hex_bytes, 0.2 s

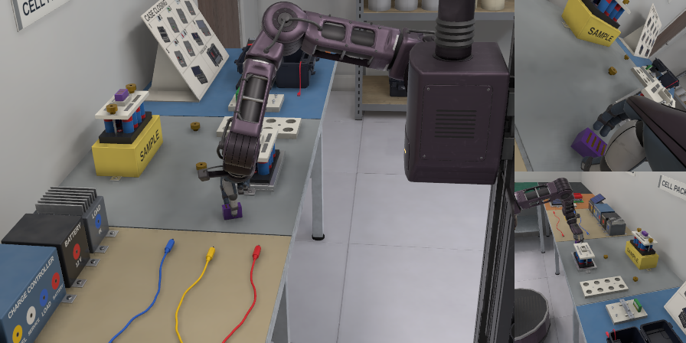R -96 755 1296, 0 100 0, -22 0 98, 35, tips 13 16 104, 20 63 105, 6 63 105, -8 34 56, -18 33 50. Base. Camera 1562, -3 46 89, 100 5 0

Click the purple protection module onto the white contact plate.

800800800800800800B117FF8408018007BF8008007BE800800800800800800800800800800
